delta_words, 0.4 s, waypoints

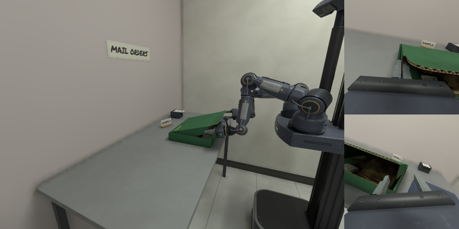R 460 391 1385, -97 8 22, 17 -37 91, 69. L 226 406 1017, -88 19 43, 42 -7 90, 3. Base. Camera 520, -1 27 96, 100 2 0

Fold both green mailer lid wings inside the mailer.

R right 3 up 1 away 9 tipaway 14 ccw 9 L down 1 away 1 tipright 1 open 1 B500500500
